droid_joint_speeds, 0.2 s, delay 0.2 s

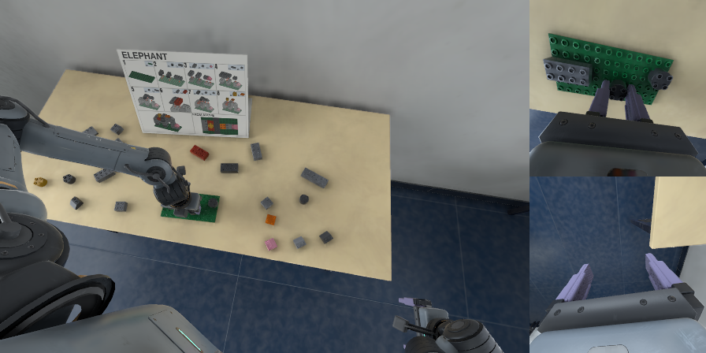R joints -15 5 7 122 20 -109 32, 329 -330 137, 0 0 -100, 84 54 0, 94. L joints 31 73 -86 116 -44 -34 -32, 220 354 31, 0 0 -100, 51 -86 0, 30. Torso joints 516. Base. Camera 205 34 863, 29 22 -93, 60 -80 0

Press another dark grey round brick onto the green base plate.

[0.00, 0.00, 0.00, 0.00, 0.00, 0.00, 0.00, 0.00, -0.02, -0.02, -0.01, -0.05, 0.05, 0.01, -0.04, 1.00, -0.001, 0.000, 0.000, 0.00]
